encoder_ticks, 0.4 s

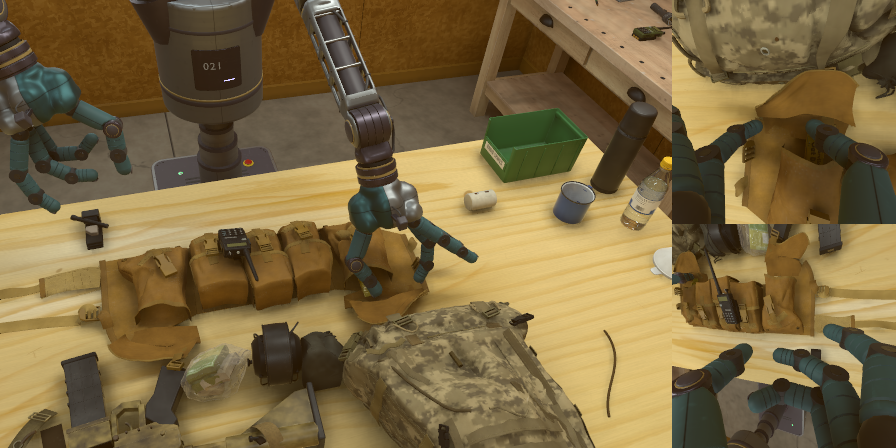R joints 6 36 -17 84 20 47 59, 817 -361 251, 28 31 -91, 0 -95 -33, 36, tips 0 -70 232, 37 78 235, 0 -6 220, -37 -34 165. L joints -10 81 -38 38 11 38 87, 1085 231 60, 45 13 -88, 0 -99 -15, 75, tips 0 53 232, 37 -164 207, 0 -50 235, -37 -164 207. Torso joints 222. Camera 1791 -217 1036, -65 27 -71, 31 95 7
2121,2455,1853,3004,2273,2581,2718,36,0,-70,232,37,78,235,0,-6,220,-37,-34,165,1939,2974,1620,2476,2169,2482,3043,75,0,53,232,37,-164,207,0,-50,235,-37,-164,207,222

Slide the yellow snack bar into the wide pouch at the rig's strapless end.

2122,2455,1854,3004,2273,2580,2718,36,0,-71,232,37,77,234,0,-6,220,-37,-35,164,1941,2974,1621,2471,2167,2504,3039,75,0,53,233,37,-164,206,0,-50,235,-37,-164,207,222
